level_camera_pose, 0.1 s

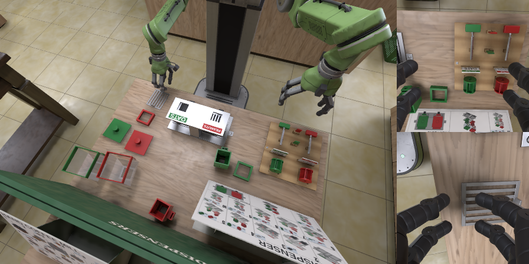R -194 730 583, -6 99 -15, -39 -16 -91, 28, tips 18 -22 147, 18 22 146, -18 22 147, -18 -22 146. L 316 524 330, 1 100 0, 94 0 -35, 102, tips 18 59 147, 18 -59 147, -18 -60 146, -18 59 146. Base. Camera 1575, -3 91 40, 100 4 0
R451682396494599485461484409028t500500500i500500500m500500500r500500500 L579631332501600500594500465102t500500500i500500500m500500500r500500500 B500500500

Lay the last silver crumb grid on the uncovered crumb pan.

R451683395494599485458484411028 L579631332500600500594500465102
